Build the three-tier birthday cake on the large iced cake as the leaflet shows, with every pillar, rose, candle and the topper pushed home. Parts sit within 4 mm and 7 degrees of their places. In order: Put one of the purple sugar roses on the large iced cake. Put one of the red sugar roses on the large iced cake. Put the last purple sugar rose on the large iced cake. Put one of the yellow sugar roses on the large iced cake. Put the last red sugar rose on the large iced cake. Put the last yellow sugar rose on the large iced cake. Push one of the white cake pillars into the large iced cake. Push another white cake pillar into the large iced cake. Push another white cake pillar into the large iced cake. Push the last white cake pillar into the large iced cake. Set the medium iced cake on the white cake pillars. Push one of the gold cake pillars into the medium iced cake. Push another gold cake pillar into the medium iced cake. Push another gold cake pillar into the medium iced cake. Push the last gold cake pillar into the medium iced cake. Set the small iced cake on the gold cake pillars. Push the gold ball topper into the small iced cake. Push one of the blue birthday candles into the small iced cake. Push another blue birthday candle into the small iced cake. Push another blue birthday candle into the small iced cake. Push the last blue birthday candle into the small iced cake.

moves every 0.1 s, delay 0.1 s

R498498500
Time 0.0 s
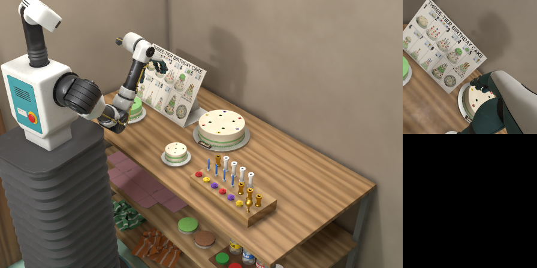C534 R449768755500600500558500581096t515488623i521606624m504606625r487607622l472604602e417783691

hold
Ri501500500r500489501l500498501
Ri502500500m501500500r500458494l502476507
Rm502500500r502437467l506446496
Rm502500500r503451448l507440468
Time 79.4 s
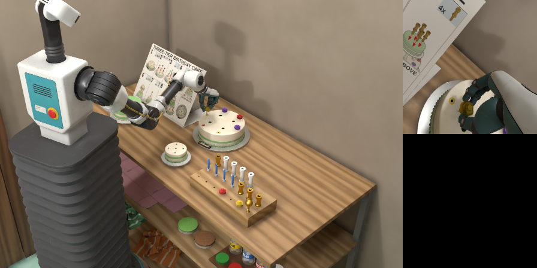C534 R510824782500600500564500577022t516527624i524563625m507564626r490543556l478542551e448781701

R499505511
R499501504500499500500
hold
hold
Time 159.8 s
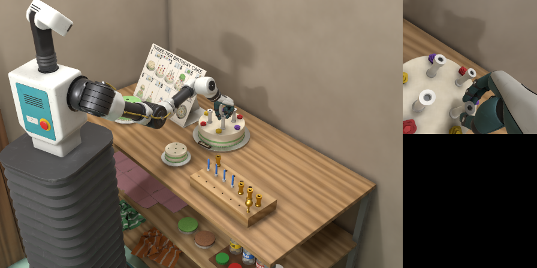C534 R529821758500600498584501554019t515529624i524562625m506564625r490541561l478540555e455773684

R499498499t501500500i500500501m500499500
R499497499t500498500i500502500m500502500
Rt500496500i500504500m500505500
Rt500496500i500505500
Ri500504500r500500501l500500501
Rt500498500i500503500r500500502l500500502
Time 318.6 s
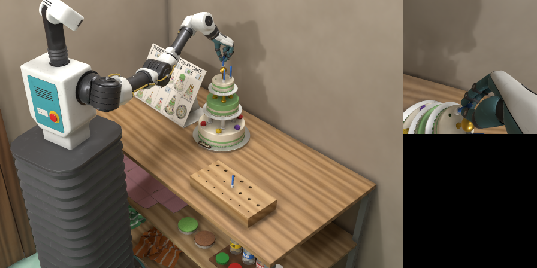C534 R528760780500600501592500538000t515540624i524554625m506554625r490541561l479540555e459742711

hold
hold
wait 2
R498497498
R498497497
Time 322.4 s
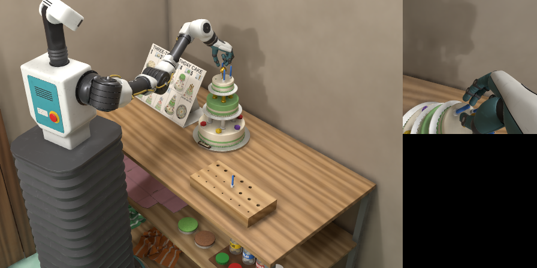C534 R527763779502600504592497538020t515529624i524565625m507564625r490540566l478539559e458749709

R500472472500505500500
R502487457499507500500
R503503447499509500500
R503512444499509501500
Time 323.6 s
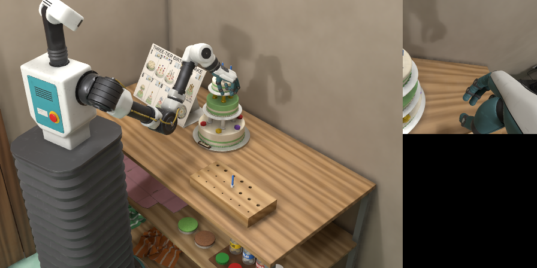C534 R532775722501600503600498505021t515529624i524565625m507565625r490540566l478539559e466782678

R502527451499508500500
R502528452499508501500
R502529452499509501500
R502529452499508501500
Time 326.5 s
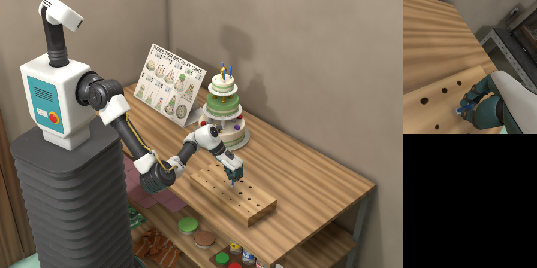C534 R537832661500600500596500470000t515538625i524552626m507554626r490540566l478539559e468783601

Rt500504498r500500497l501500498
Rt501507498i499496499m499496499r500500497l501500497
Rt501505499r500500497
Rl500501498
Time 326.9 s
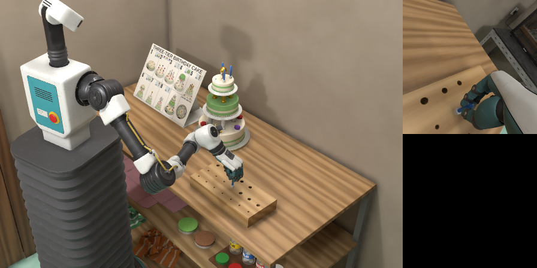C534 R537832661500600500595500470000t515539624i524552626m506554626r490540563l479539557e468783601

R500499502r500501498
hold
R500499502
hold
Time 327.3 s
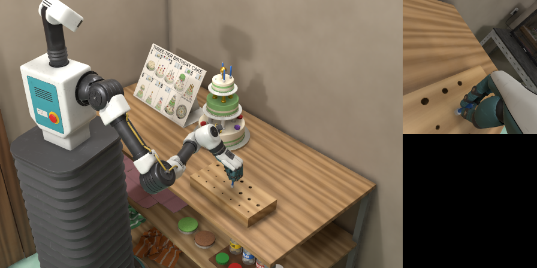C534 R537832662500600500595500470000t515539625i524552626m506552625r490541561l479540555e468783601

hold
R499490501
R500480501
R501468503500499500500
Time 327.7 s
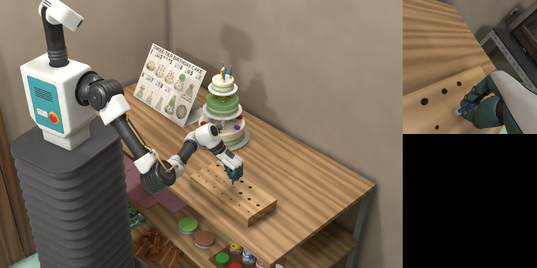C534 R537830662500600500595500470000t515539625i524552626m506552625r490541561l479540555e468782601

R502460507500497500500
R504452515500493500500
R506447522500489500500
R508446529500485500500
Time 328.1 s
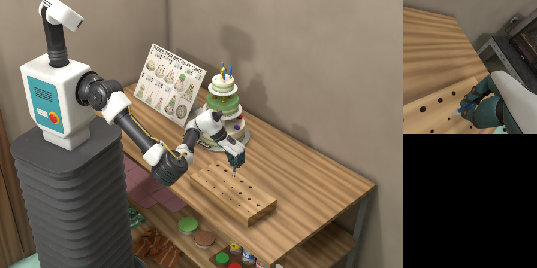C534 R539812666500600500598500479000t515539625i524552626m506552625r490541561l479540555e483763596

R509448533499482500500
R509451536500480500500
R508455538500480500500
R507457538500480500500
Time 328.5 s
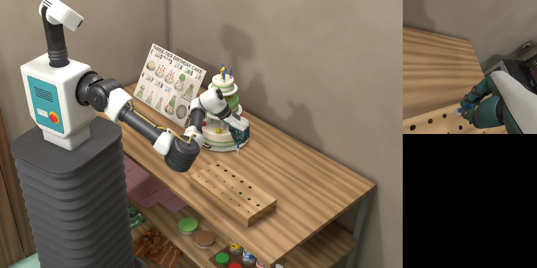C534 R542794678500600500600500501000t515539625i524552626m506552625r490541561l479540555e489756600

R505460538500480501500
R505462537500479500500
R503464537500479500500
R502465537500479499500
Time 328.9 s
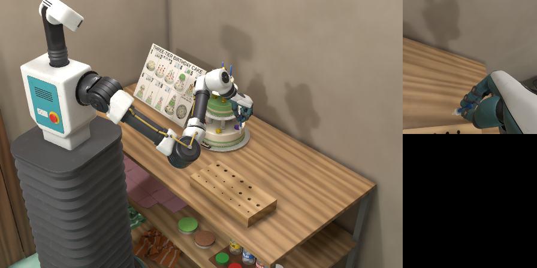C534 R545777694499600500595501533000t515539625i524552626m506552625r490541561l479540555e490771626

R500466536500479499500
R499468535500479499500
R498468535500480499500
R497470535500480500500
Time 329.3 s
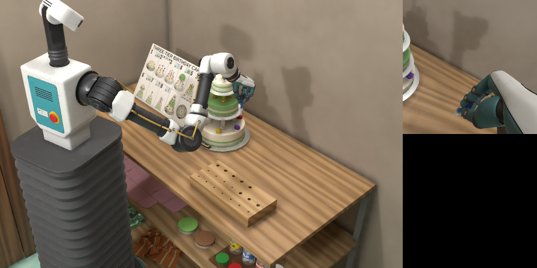C534 R545764709500600500581500558000t515539625i524552626m506552625r490541561l479540555e491771648

R496471535500480500500
R494473534500479499500
R493473533501479499500
R492475533501480500500
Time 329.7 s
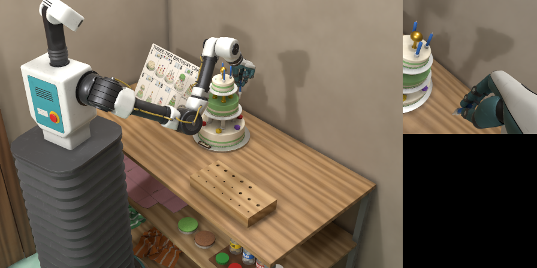C534 R543754723500600500561500579000t515539625i524552626m506552625r490541561l479540555e490764666

R491476532500480500500
R489478533500480499500
R488479533500480499500
R487481532501480500500
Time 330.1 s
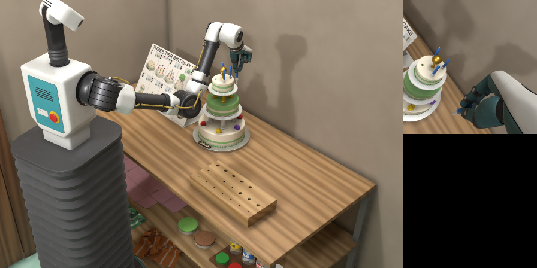C534 R540746734500600500540500592000t515539625i524552626m506552625r490541561l479540555e489756677

R486483532501479500500
R485486532500480500500
R484488532500480500500
R482490532500480500500
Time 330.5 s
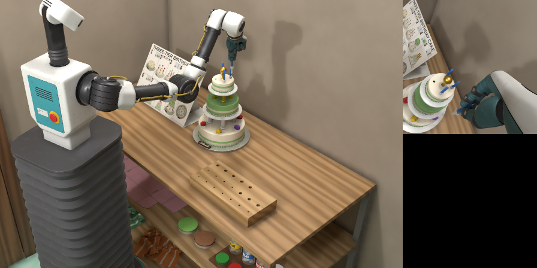C534 R535741748500600500513500599000t515539625i524552626m506552625r490541561l479540555e486745688

R481494531501480499500
R480500531501480499500
R479507531501480500500
R479518529500481500500
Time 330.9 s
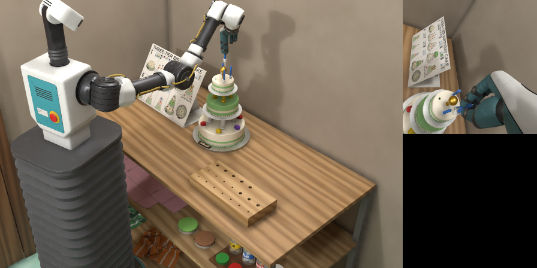C534 R527741762500600500481500598000t515539625i524552626m506552625r490541561l479540555e481733697

R481528526500483500500
R485533518500488500500
R490533510500493500500
R495529504500497500500
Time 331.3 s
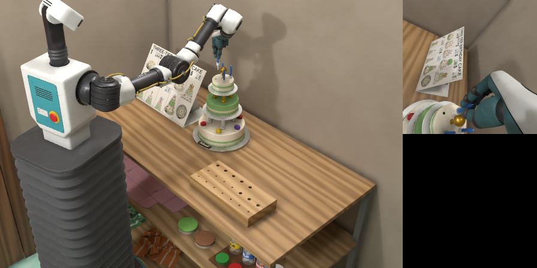C534 R521753770500600500463500593000t515539625i524552626m506552625r490541561l479540555e477733700

R497522501
R497512500501499500500
hold
R498498499
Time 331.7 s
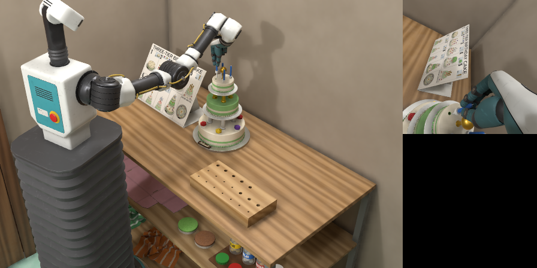C534 R521760771500600500462500592000t515539625i524552626m506552625r490541561l479540555e477737700

hold
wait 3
R497498498
R497498497
hold
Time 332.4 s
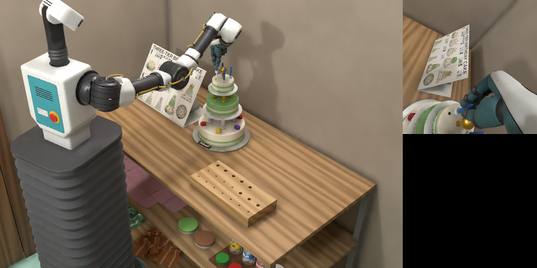C534 R521760770500600500462500592000t515539625i524552626m506552625r490541561l479540555e477738700

hold
hold
R498499499500500502500
R497499499501500503500
R497500498
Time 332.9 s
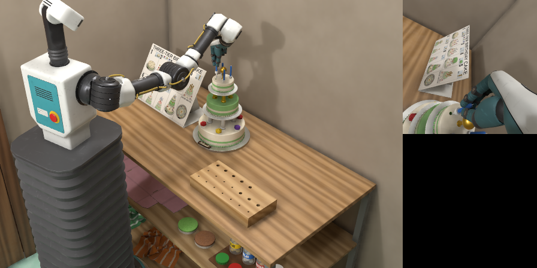C534 R520760770498600500462499592000t515539625i524552626m506552625r490541561l479540555e477738699

hold
R498501499500500501500
R498501500
R498504500
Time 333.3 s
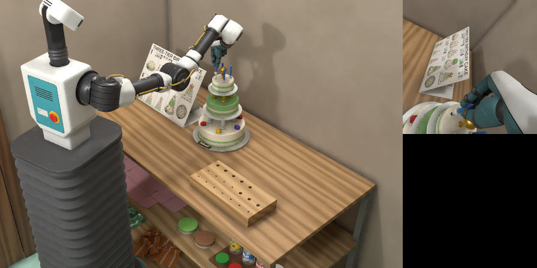C534 R520761770496600501462498592000t515539625i524552626m506552625r490541561l479540555e478739699

R497506499
hold
R498500499
hold
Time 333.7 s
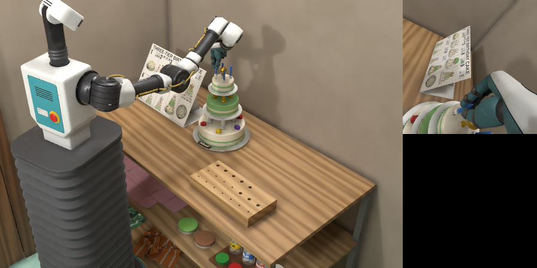C534 R520763770496600501462498592000t515539625i524552626m506552625r490541561l479540555e478740699

hold
hold
R498507499
R498514499
R498512499
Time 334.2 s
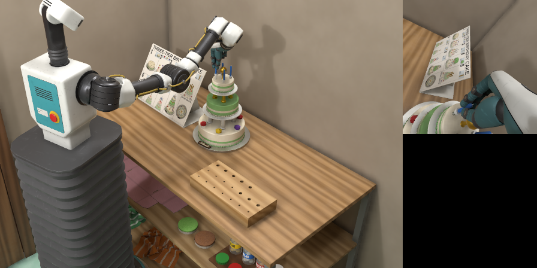C534 R520765770496600501462498592000t515539625i524552626m506552625r490541561l479540555e477742698

R498503500
hold
hold
hold
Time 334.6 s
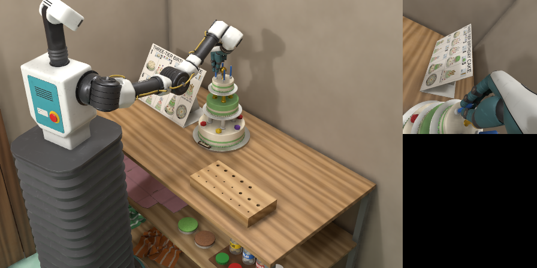C534 R520767770496600501462497592000t515539625i524552626m506552625r490541561l479540555e477743698

hold
R498499500
hold
hold
R498499499
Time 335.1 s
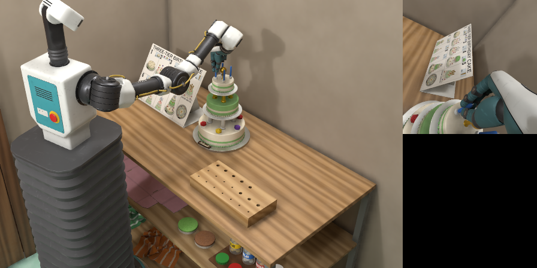C534 R520767770496600501462497592000t515539625i524552626m506552625r490541561l479540555e477742698

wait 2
R498498499t500504499i500498499m500500499
Rt500500499i500503500m501503500r500500502l500500502
Rt500495500i499505499m501508500r500498503l500499504
Rt500493500i501510501m500508500r500498503
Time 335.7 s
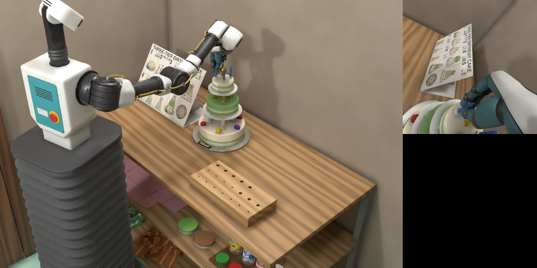C534 R520767770496600501462498592002t515538624i524554626m506556625r490540563l479540557e477743698

Ri500510500m500507500r500500502l500500502
Ri500505499m500503500r500500502l500500501
Ri499500499r500501501
Ri500499500r500501501
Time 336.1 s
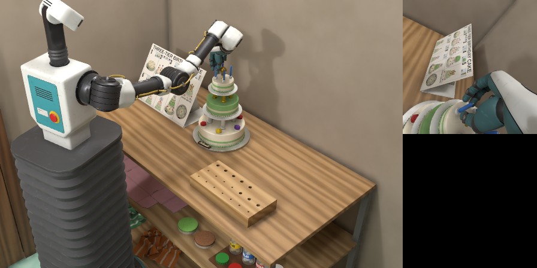C534 R520767770496600501462498592014t515533624i523562625m506562625r491540565l478539560e477743698

Rm500499500
R498497499
hold
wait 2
R498489499
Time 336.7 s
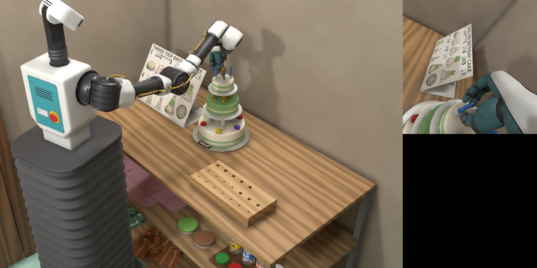C534 R520767770496600501462498592014t515532624i524562626m506561625r491541566l478539560e477743698

R498480499
R498473500
R498475499
R497482499
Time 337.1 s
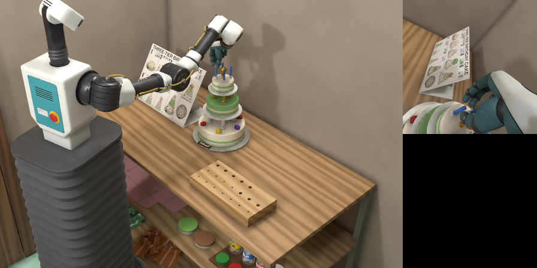C534 R520759770496600501462498592014t515532624i524562626m506561625r491541566l478539560e478737699

R498491499
hold
hold
hold
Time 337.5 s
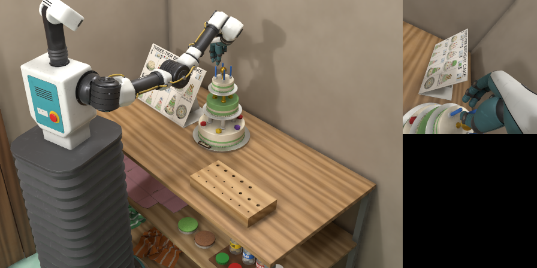C534 R520757770496600501462498592014t515532624i524562626m506561625r491541566l478539560e478736699

R493490493502500498500t500488500i500511500m500512500
R487483485504500497500t500476500i500523500m500524500
R482481478506500495500t500467500i500529501m500529501
R480484475506500495500t500469499i500530499m500533500
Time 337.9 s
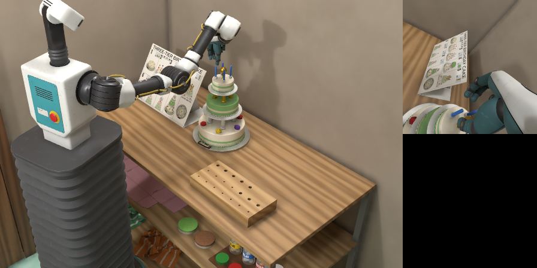C534 R517753766500600506462494592059t515510625i524584627m506584626r491541566l478539560e478746696

R479486472507500495500
R476487469508500495500t500489498i500510498
R473488465509500494500i500505499
R472491464509500493500
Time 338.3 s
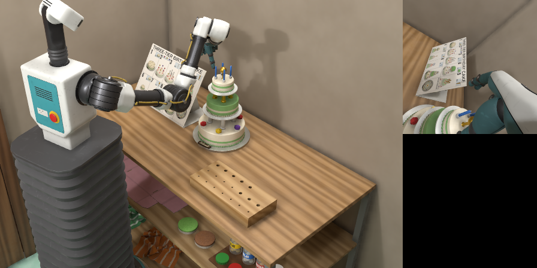C534 R510748756507599516461488591096t515489623i524603625m506606625r491541566l478539560e479757690

R473494466509500493500
R477499472507500495500
R483505479505500497500
R489506488503499498500
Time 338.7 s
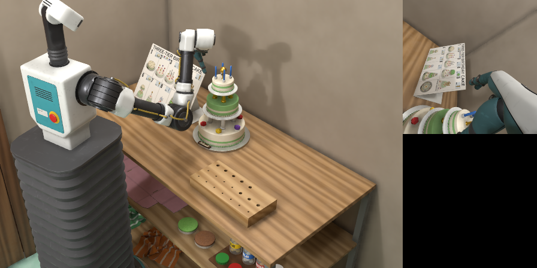C534 R500747742516595527460481590096t515488623i524606624m506606625r491541566l478539560e481772673

hold
hold
hold
hold
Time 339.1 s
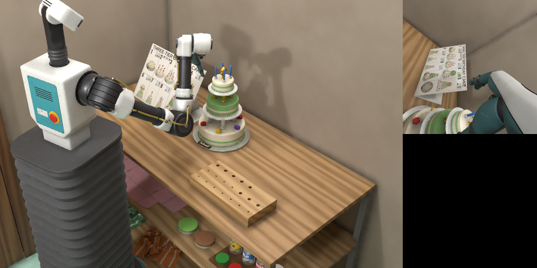C534 R499749741517594529459480589096t515488623i524606624m506606625r491541566l478539560e482773670

hold
hold
hold
hold
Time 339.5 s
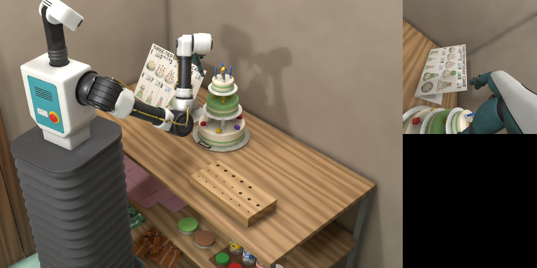C534 R499749741517594529459480589096t515488623i524606624m506606625r491541566l478539560e482773670

hold
hold
hold
hold
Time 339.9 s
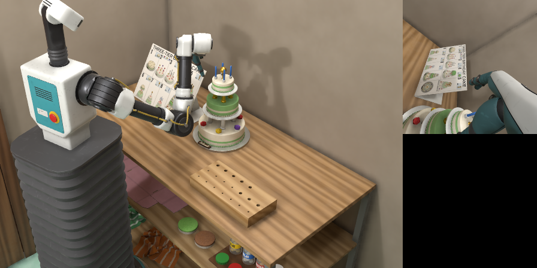C534 R499749741517594529459480589096t515488623i524606624m506606625r491541566l478539560e482773670

done
